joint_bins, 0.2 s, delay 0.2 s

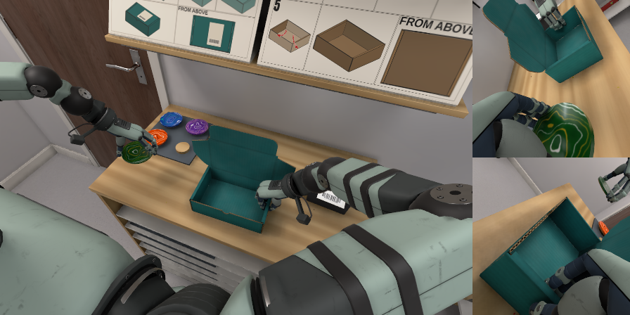R joints 117 50 32 105 19 -30 -121, 431 -216 48, 0 0 -100, 1 100 0, 5, tips 12 27 104, 17 43 105, 4 45 105, -11 46 103. L joints 116 66 58 124 42 -8 -90, 412 190 123, -5 0 -100, -50 86 2, 81, tips 12 12 103, 17 -90 104, 3 -89 105, -10 -87 102. Torso joints 783. Base. Camera 80 -249 645, 62 23 -75, 37 -93 2

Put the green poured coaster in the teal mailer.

128 128 128 128 128 128 128 10 125 112 134 129 139 133 128 132 130 128 131 129 128 128 128 128 128 128 128 234 128 128 128 128 128 128 128 128 128 128 128 128 128 128 128 128
